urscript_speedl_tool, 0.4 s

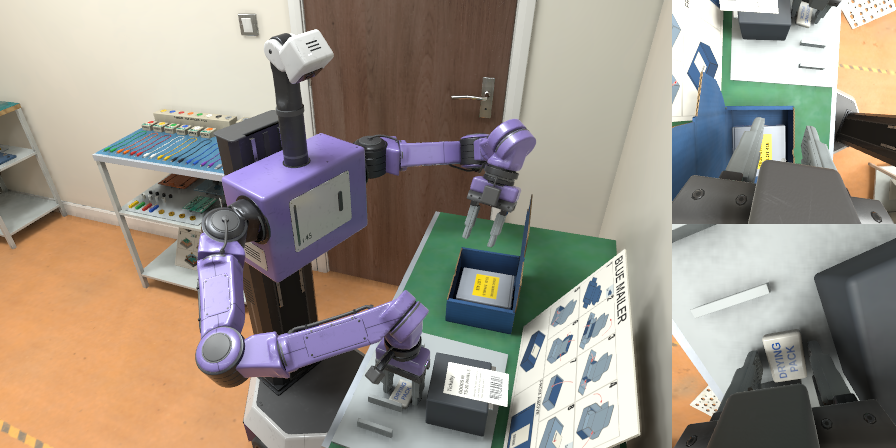R 78 839 647, 0 100 0, 86 0 -51, 54. L 268 624 869, -30 91 -30, -85 -11 51, 44. Base. Camera 1641, -4 55 84, 100 7 0

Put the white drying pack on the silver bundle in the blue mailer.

speedl(in_tool([0.000, 0.000, 0.000, 0.00, 0.00, 0.00]), a=5) # right
rq_move(158) # right
speedl(in_tool([0.000, 0.000, 0.000, 0.00, 0.00, 0.00]), a=5) # left
rq_move(135) # left
set_base([0.000, 0.000, 0.000])
